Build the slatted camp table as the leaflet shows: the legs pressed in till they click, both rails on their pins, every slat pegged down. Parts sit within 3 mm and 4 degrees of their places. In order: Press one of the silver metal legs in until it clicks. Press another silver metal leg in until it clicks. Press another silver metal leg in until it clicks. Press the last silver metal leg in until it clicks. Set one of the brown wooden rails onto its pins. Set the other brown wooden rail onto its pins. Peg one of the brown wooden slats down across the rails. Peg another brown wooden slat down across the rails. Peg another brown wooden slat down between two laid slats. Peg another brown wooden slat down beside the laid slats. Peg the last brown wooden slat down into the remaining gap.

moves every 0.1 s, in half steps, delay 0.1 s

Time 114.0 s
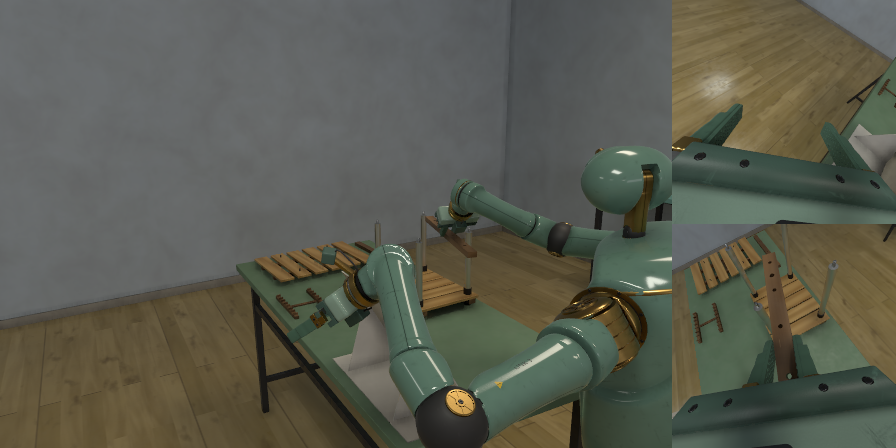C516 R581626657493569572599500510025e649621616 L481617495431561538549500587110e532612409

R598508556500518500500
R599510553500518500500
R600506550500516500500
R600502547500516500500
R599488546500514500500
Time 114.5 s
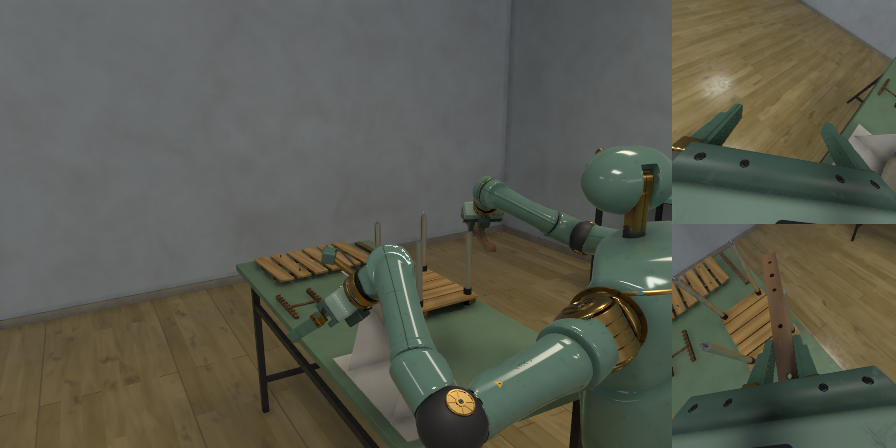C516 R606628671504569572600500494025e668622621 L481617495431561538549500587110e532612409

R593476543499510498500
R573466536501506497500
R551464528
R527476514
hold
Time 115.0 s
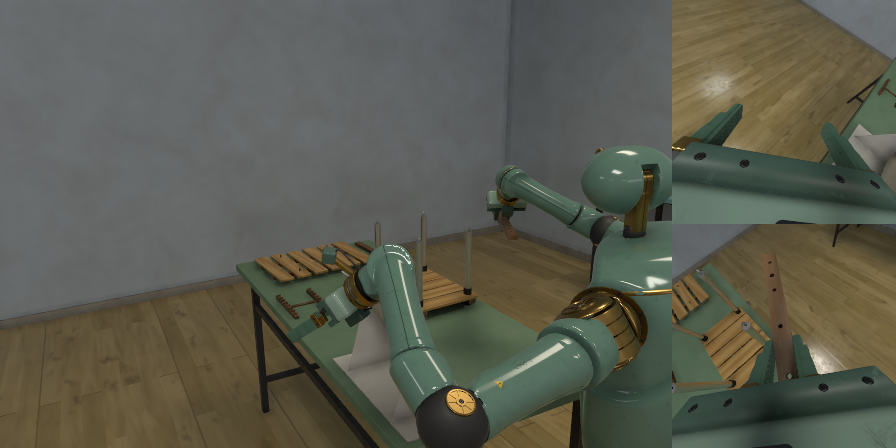C516 R627622682510569571599499486025e681618621 L481616495431561538548500587110e532612409

hold
hold
hold
R502498499
B498497503
B496493508
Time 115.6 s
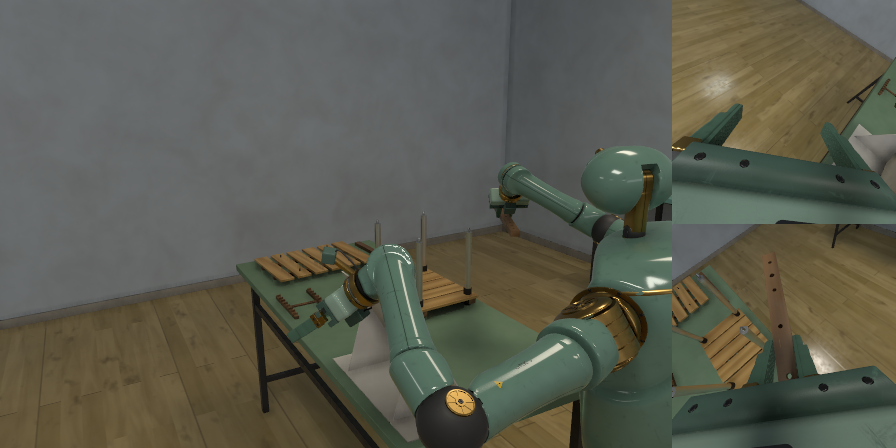C516 R628621682510569571599499486025e682618621 L481617495431561538548500587110e532612409

B493488514
B490483519
B487478525
B485473531
B483468536
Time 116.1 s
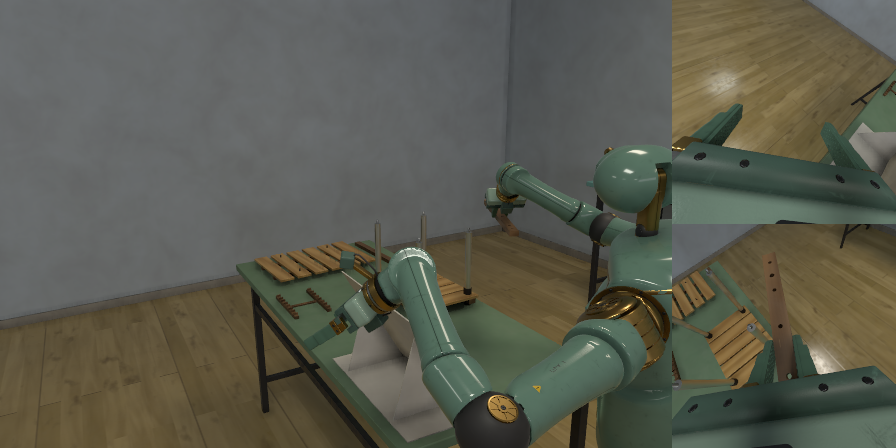C516 R624621683506569572600499493025e682618625 L490617487428561534542500591110e544612405

B481464539
B478460544
B477457548
B476454551
B474452553
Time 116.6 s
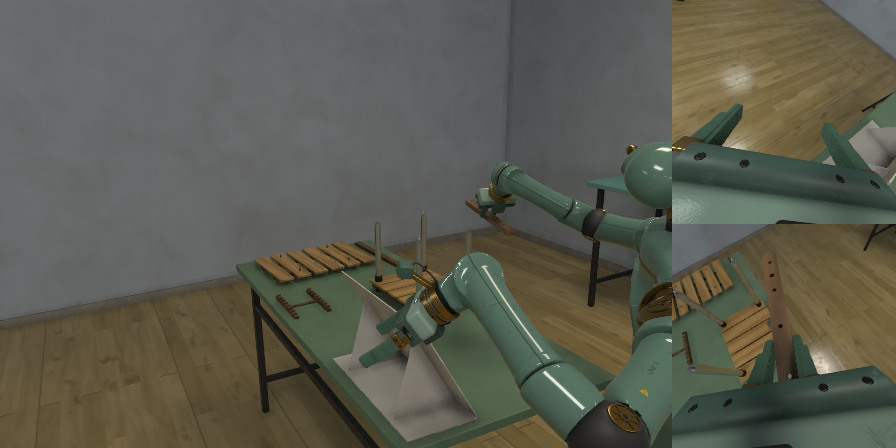C516 R614621685494569572600499509025e681618637 L512616470424561522528500596110e577612398

B473450555
B473449556
B473448557
B473449557
B473449556
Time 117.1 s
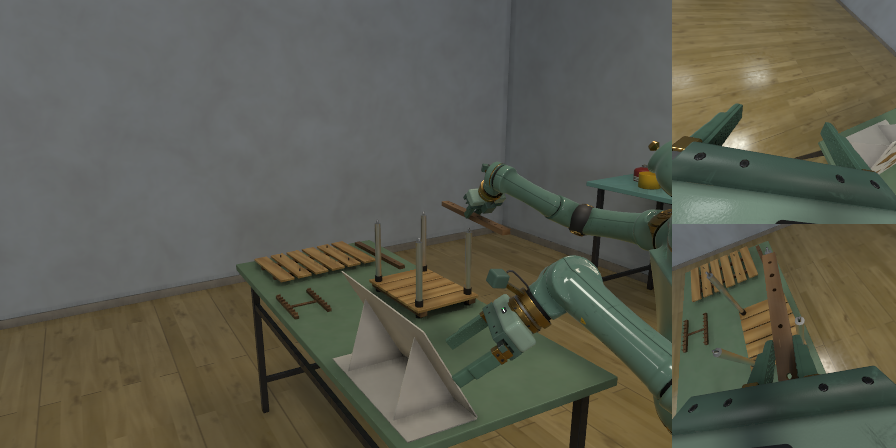C516 R601621685480569569596499528025e676618651 L545616454421561506508500600110e622612397

B474450555
B474452554
B475454551
B477456548
B479460544
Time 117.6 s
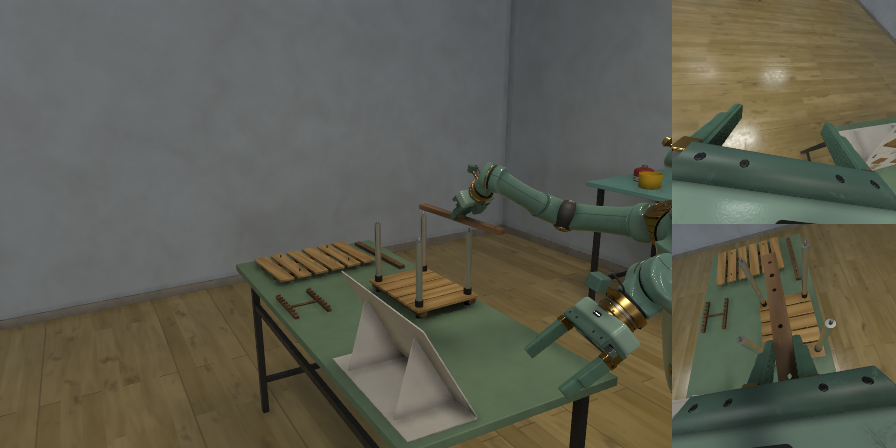C516 R589621683467569564589499546025e669618663 L578617445421561491489500599110e666612403

B481465539
B482468535
B484473531
B487478525
B491483519
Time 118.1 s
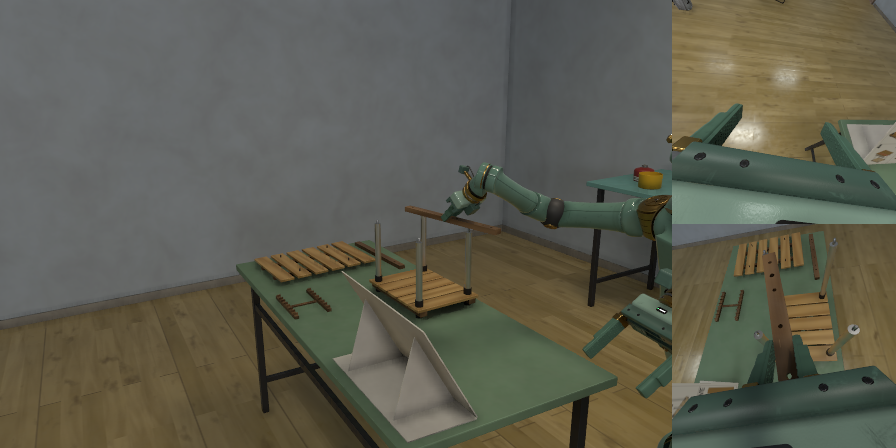C516 R582621680459569559582499558025e663618672 L602616443423561481476500597110e695612414

B494488513
B496493508
B498496505
B497491509
B495482519
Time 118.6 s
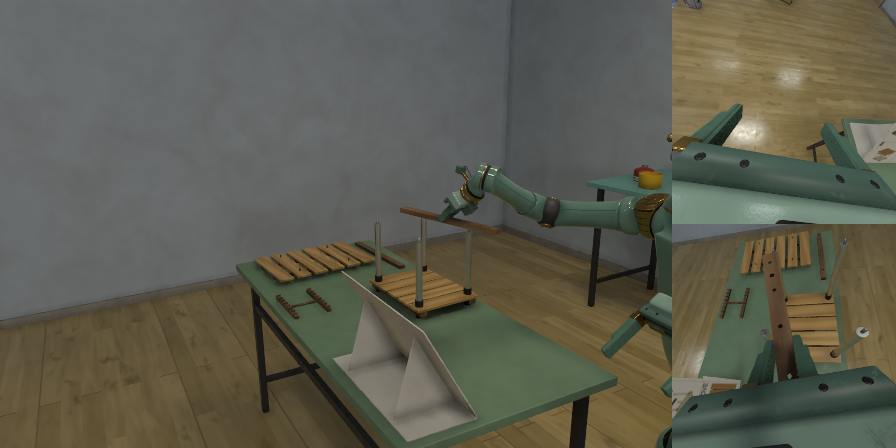C516 R579621679457569558579499561025e660618674 L608616443424561478472500596110e705612418

R502500503498500501500 B493472529
B491464538
R501500502 B489457545
B488451551
B488449553
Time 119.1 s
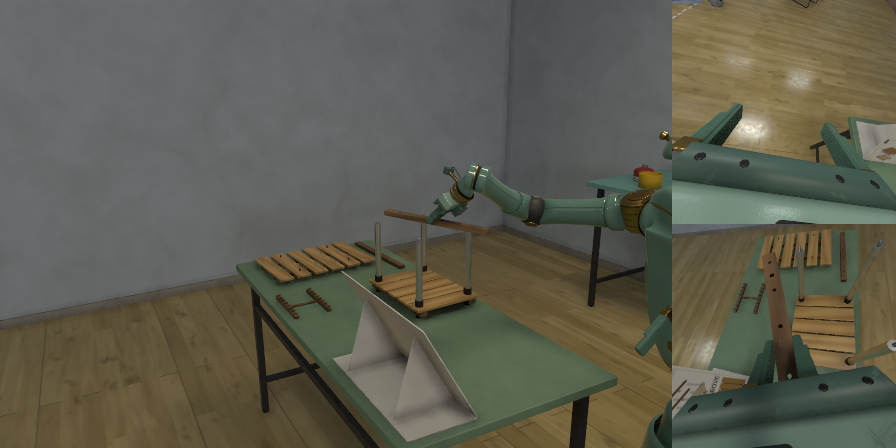C516 R567621675449569551571500570025e650618680 L626617445427561468460500592110e723612431

B488449553
B489451551
B490457545
B491464538
B493473529
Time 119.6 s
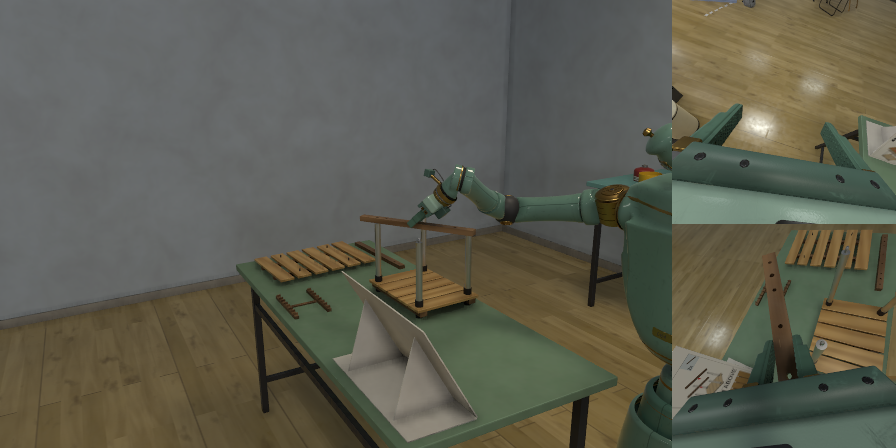C516 R552622668441569541557500582025e632618688 L651616452434561456444500583110e749612455

B495482519
hold
hold
hold
hold
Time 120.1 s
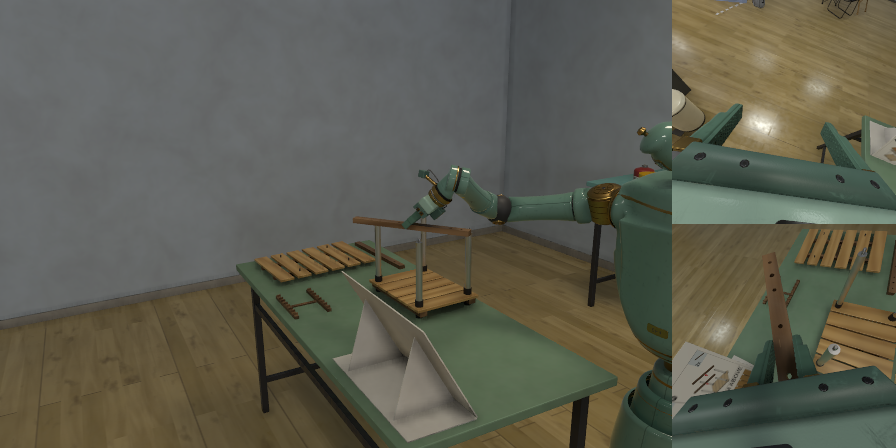C516 R548621665439569539554500584025e626618690 L657617454436561453441500581110e756612464

hold
hold
hold
R500502531500510500500
R495506566500520500500
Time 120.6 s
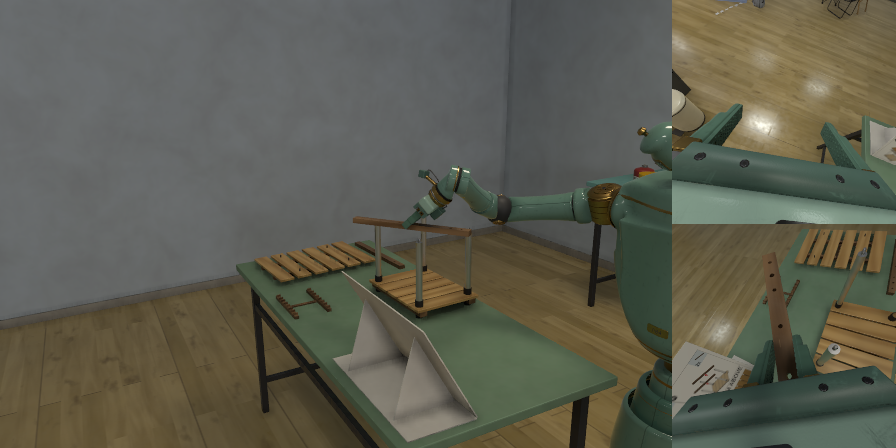C516 R548621666439569539554500584025e626618690 L657617454436561453441500581110e756612464

R493508595500530500500
R494508611500536500500
R494508615499538503500
R494512615499538503500
R496518614501538502500
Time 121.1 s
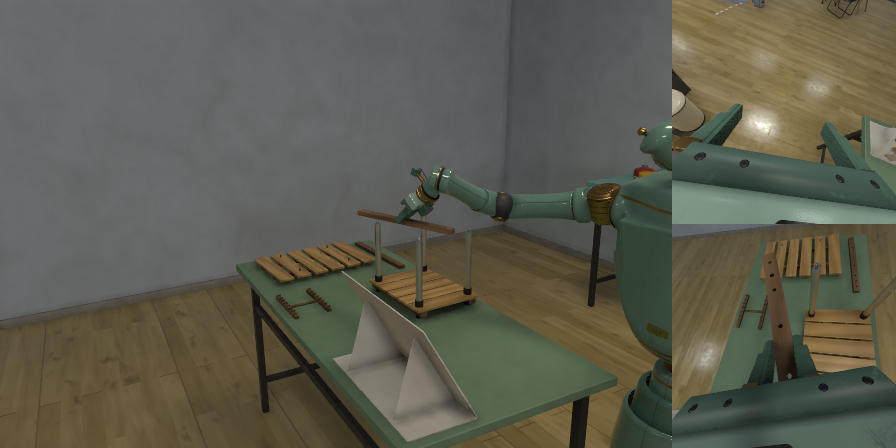C516 R547624692453569555576500565025e629617694 L657616454436561453441500581110e756612464

R493522606501536502500
R495526577501528502500
R497528546501516502500
R499522522500508500500
R500510512500504500500
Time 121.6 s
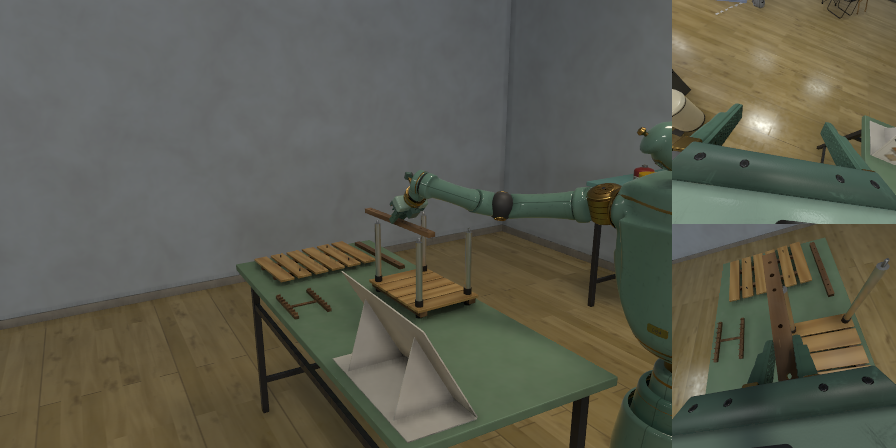C516 R545631712467569565589500545025e629616695 L657617454436561453441500581110e756612464

R500502504
hold
R502500499
hold
hold
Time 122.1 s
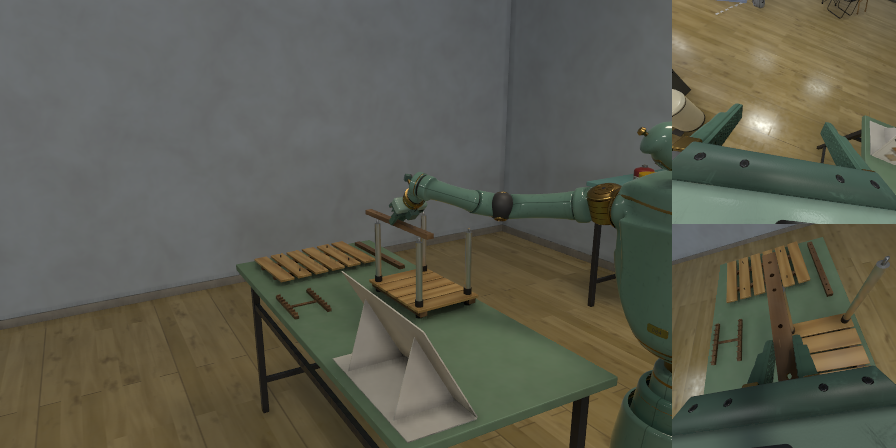C516 R545632713468569565590500544025e629617695 L657616454436561453441500581110e756612464

hold
R501502506500502500500
R503508512500504500500
R503508510
R502506503
R503506501
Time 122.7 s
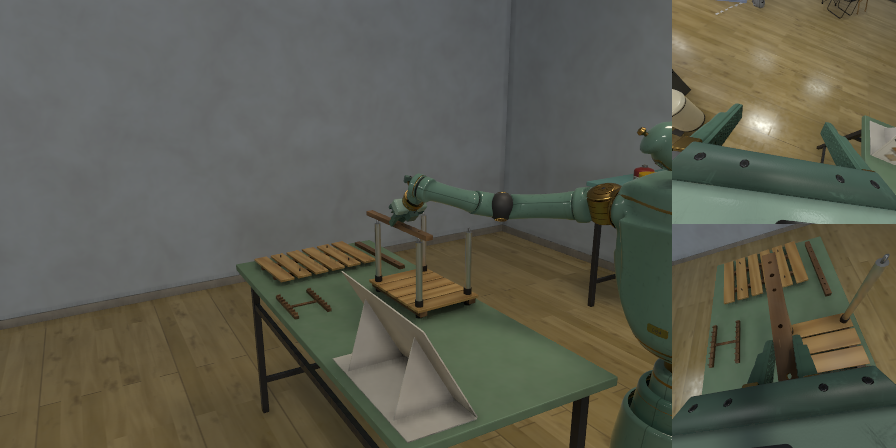C516 R546634715470569566591500542025e630617695 L657616454436561453441500581110e756612464

R503510501
R501514502
R500516500
R500516500
R502514499
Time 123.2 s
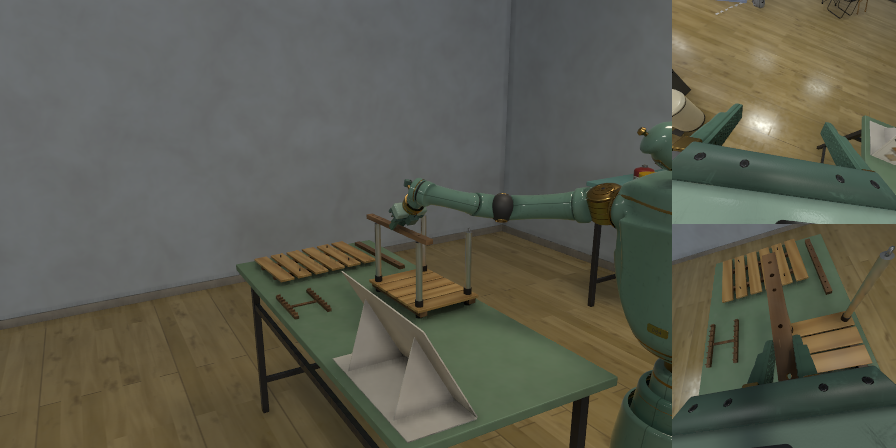C516 R546638715469569566591500542025e630618696 L657616454436561453441500581110e756612464

hold
R502502499
hold
hold
R500502500500500500523
hold
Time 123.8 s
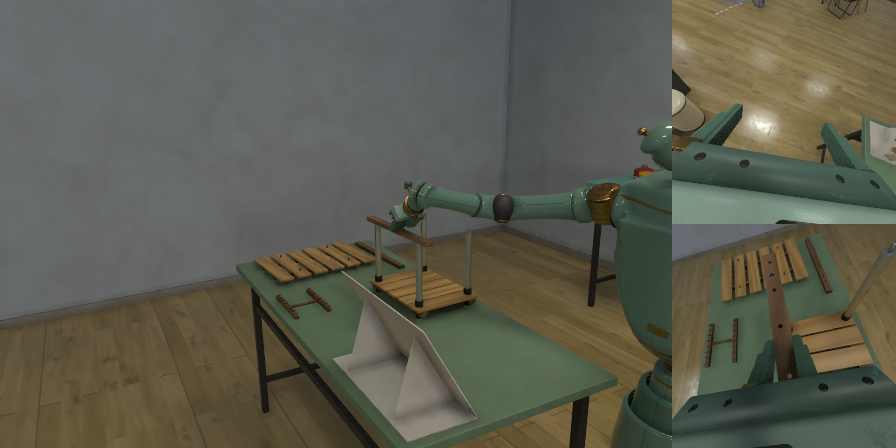C516 R546639715469569566591500542027e631619696 L657617454436561453441500581110e756612464

hold
hold
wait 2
R502488499
R506468494
R507448489
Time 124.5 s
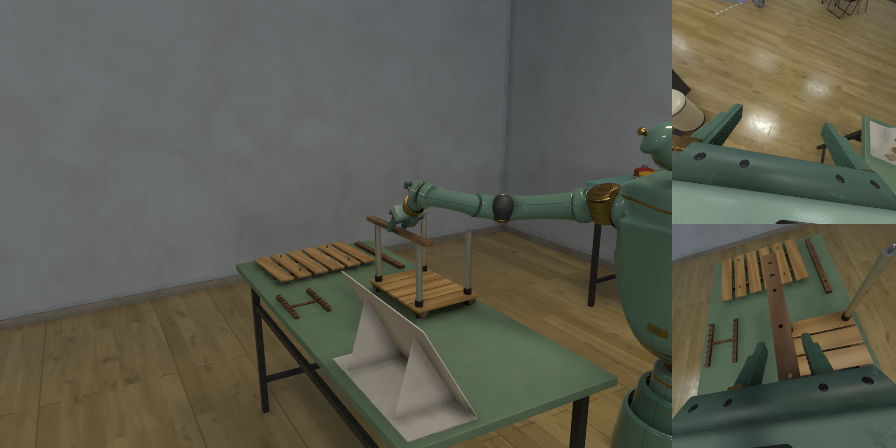C516 R546638715469569566591500542048e631619696 L657616454436561453441500581110e756612464

R510432485
R510434485
R507446489
R505468492
hold
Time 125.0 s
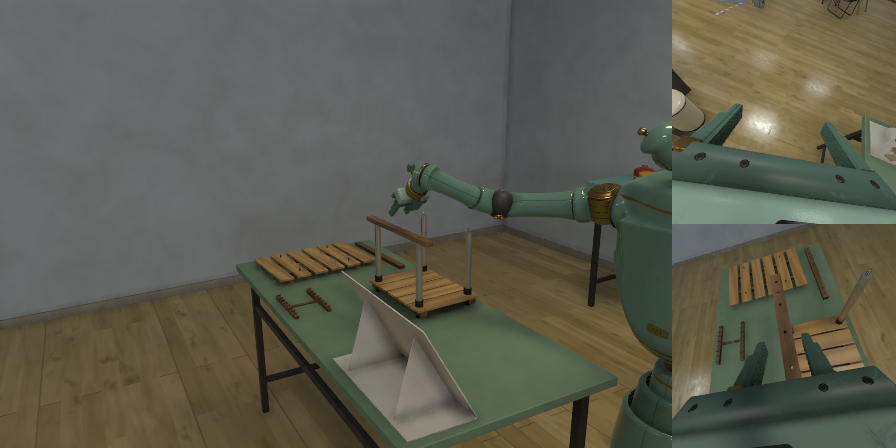C516 R548623711469569566591500542048e628615694 L657616454436561453441500581110e756612464

R501496502
R501498502
hold
B500499500
B499496501
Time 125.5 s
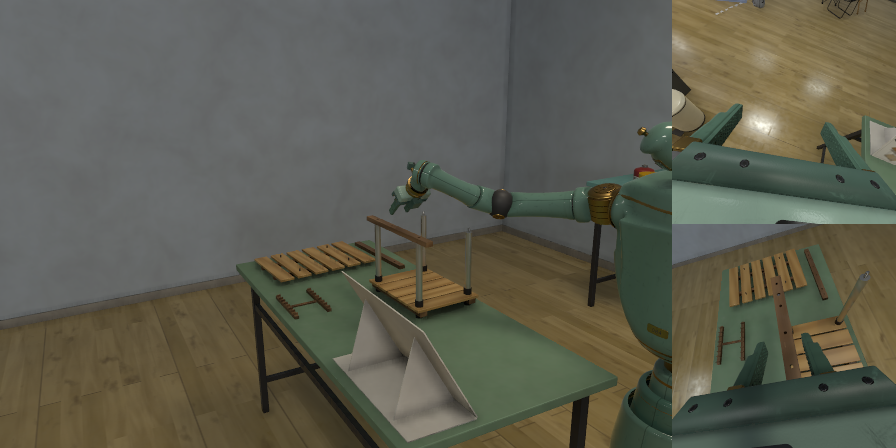C516 R548622711469569566591500542048e628614693 L657617454436561453441500581110e756612464

B498492501
B497488502
B496485503
B494481504
B493476504
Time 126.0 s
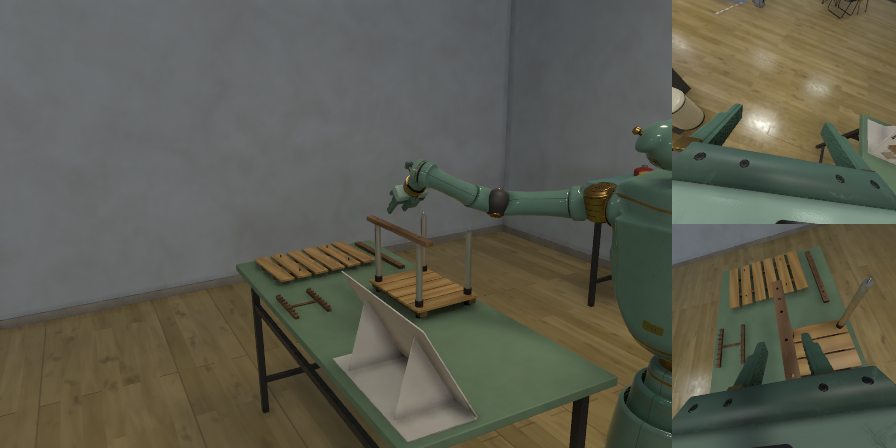C516 R546622715469569566590500543048e626614697 L657617459436561452440500580110e756612469

B492473504
B492469505
B491466506
B490462506
B489459506
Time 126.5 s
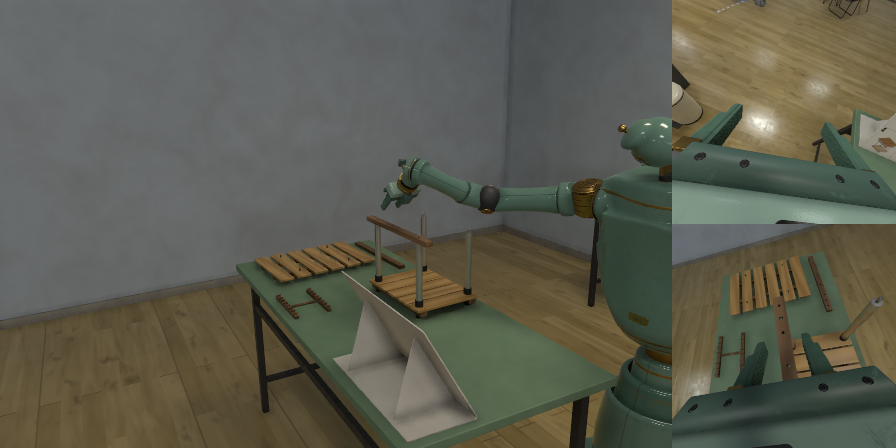C516 R541622727468569565590500545048e622614710 L657617473437561451439500579110e756612484

B488456507
B487454508
B487451509
B486449509
B486447509
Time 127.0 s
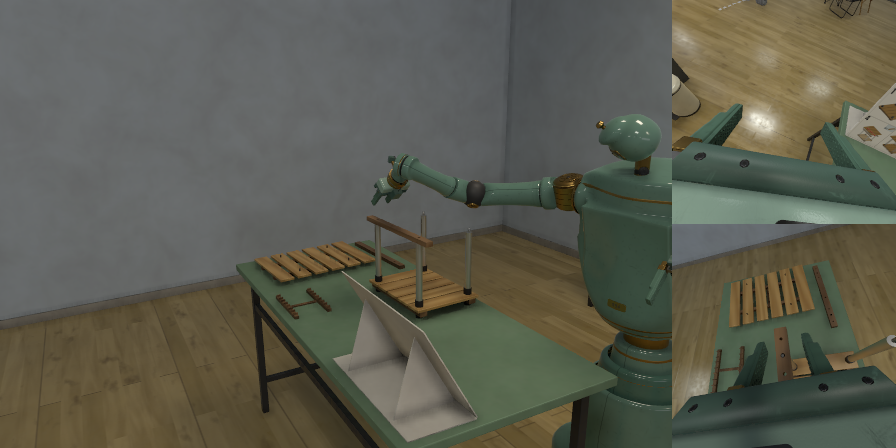C516 R534622746466569564588500547048e616614731 L656616496439561450437500577110e755612509

B485446509
B485444509
B484442509
B484441510
B484442510
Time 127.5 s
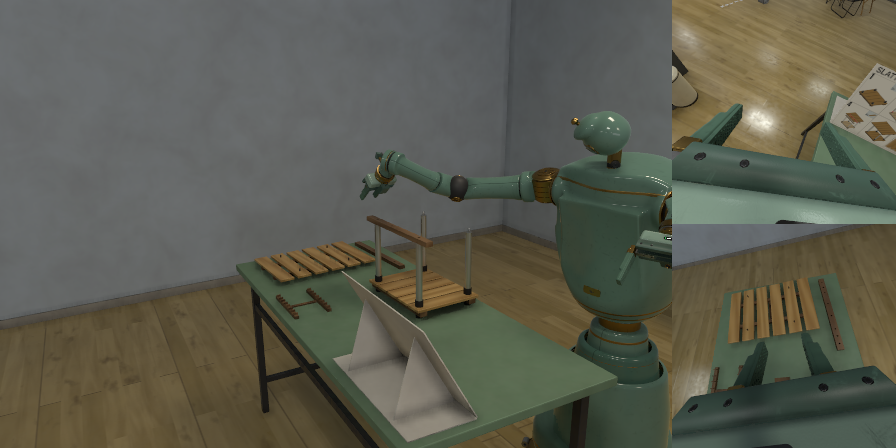C516 R524622769464569563587500550048e607614756 L655617523440561448434500575110e753612538

B484441510
B484441510
B484441510
B485443509
B485443509
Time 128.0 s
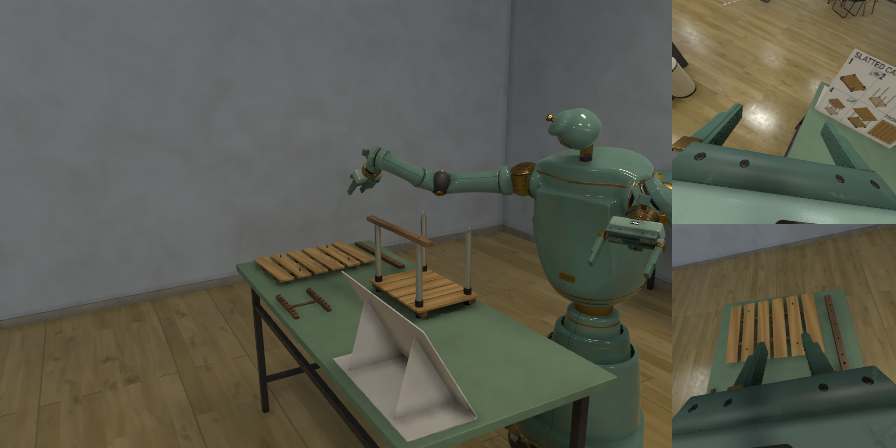C516 R513622793462569562585500553048e596614782 L653616551442561445431500573110e750612570

B485444509
B485446509
B486448509
B486449509
B487452508
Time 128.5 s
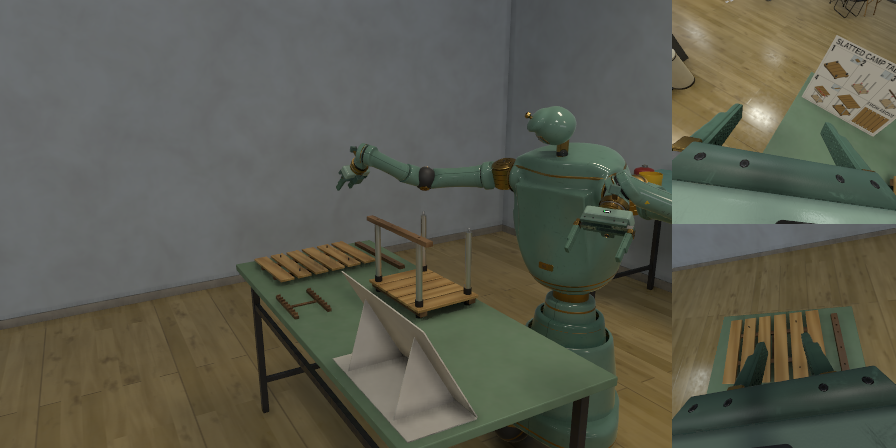C516 R502622814460569560583500556048e585614806 L649616577444561444429500570110e746612599

B488455507
B488457507
B489460507
B490464506
B491466506
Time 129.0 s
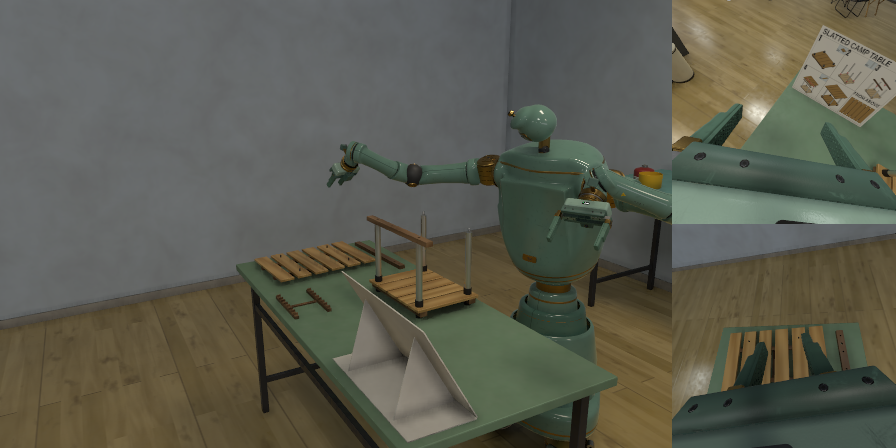C516 R493622831458569559582500558048e576614826 L646616598446561442427500569110e743612623

B492470505
B493474504
B494478503
B495482503
B496486503
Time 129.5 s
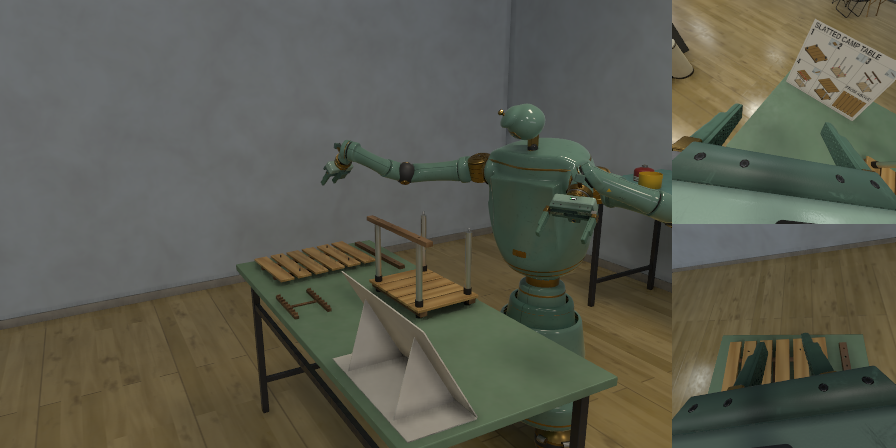C516 R487622841457569558581500559048e569614838 L644616610447561441426500567110e740612639

B497490502
B498494501
hold
hold
R524524497
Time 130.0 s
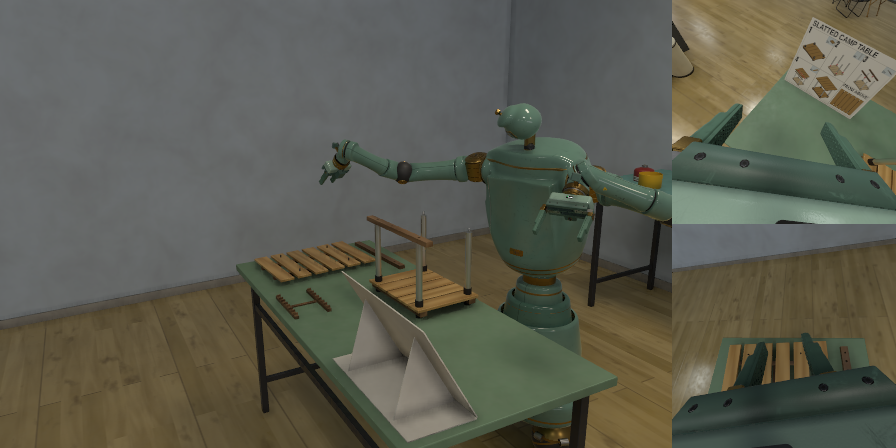C516 R485622844457569558580500560048e567614842 L643616614447561441426500567110e739612644

R546552496499502498500
R564574494496504498500
R575584490495508496500
R582588489495508496500
R582588489495508496500
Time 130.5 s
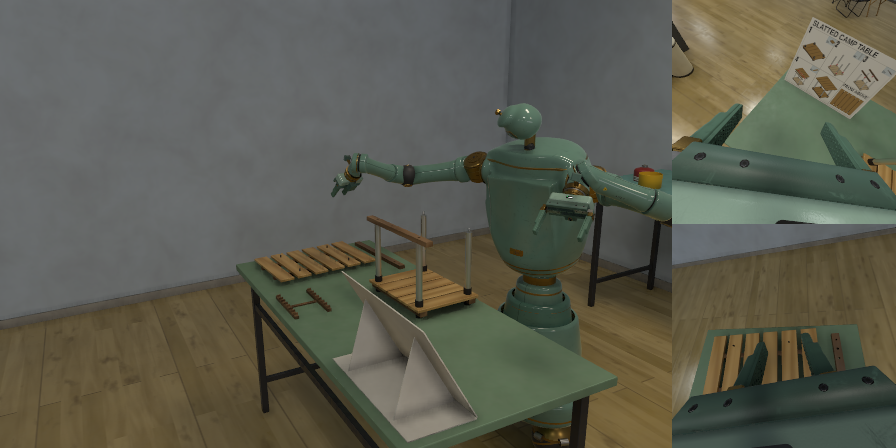C516 R499638842459570558582501557048e573620853 L643616614447561441426500567110e739612644

R584590489494508494500
R584592489494510494500
R582590489494510494500
R581592487494510494500
R580594490494508494500
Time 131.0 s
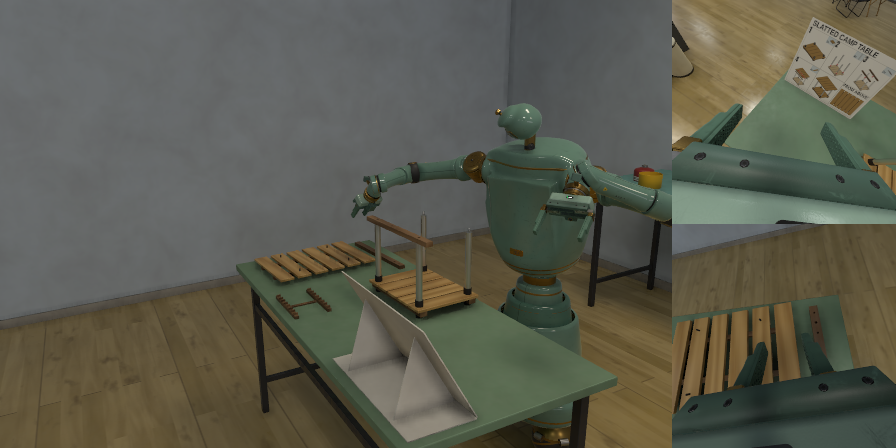C516 R520660838464573558586501551048e581619865 L643616614447561441426500567110e739612644

R577596492494508494500
R570598493495508496500
R562596495495508496500
R546584498495506496500
R526564501
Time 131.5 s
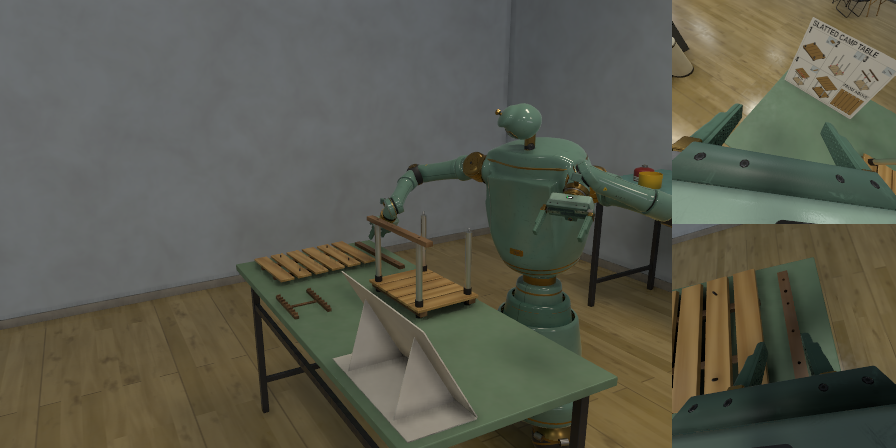C516 R537685837470576558589501545048e584622867 L643617614447561441426500567110e739612643

R510538501
R503514501
R501502502
hold
hold
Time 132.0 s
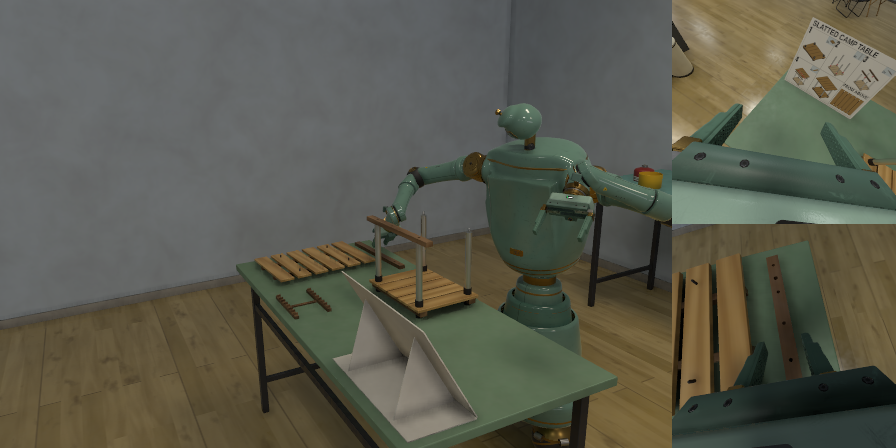C516 R539692837471577557590500545048e585625867 L643616614447561441426500567110e739612643

hold
R495522515502502499500
R490544527503502501500
R491552524
R495544512
R499530503500500500500
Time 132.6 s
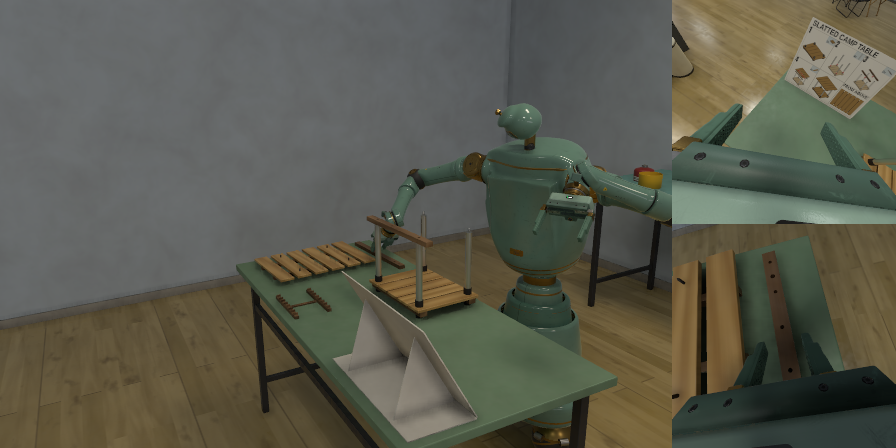C516 R538699841472576559590500544048e586628866 L643616614447561441426500567110e739612643

R501516502
R501506502
hold
R500500500
hold
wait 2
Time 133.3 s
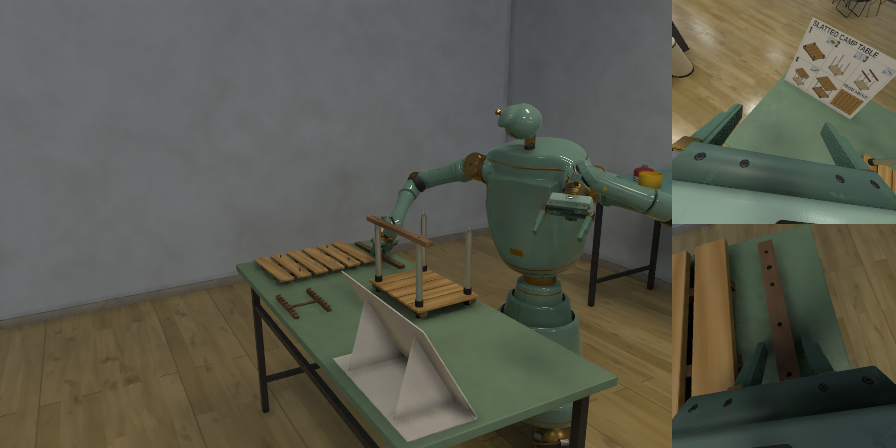C516 R538704842472576559590500544048e586630865 L643616614447561441426500567110e739612643

R500498500500500500467
hold
hold
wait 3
R502464499498496497500
R504426495495490491500
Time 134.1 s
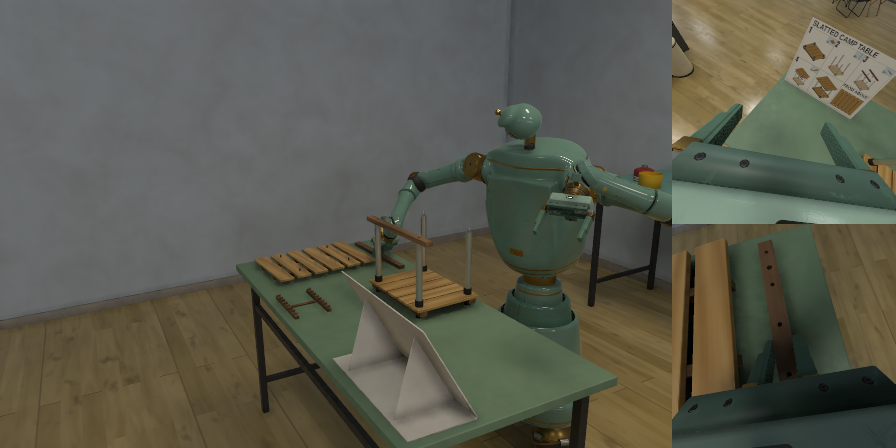C516 R538704842472576559590499544025e586630865 L643616614447561441426500567110e739612643

R509404483491482485500
R516402467487474478500
R519408454485468474500
R521416446486466476500
R525424441485464479500
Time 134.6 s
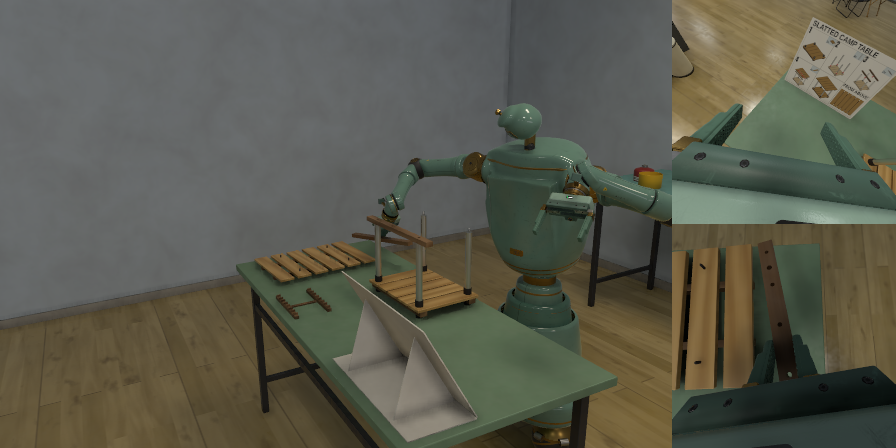C516 R540682835474585546580492560025e587615871 L643616614447561441426500567110e739612643

R526432438485462479500
R526436438483462480500
R526440438484460481500
R528444437484460484500
R528448437485460486500
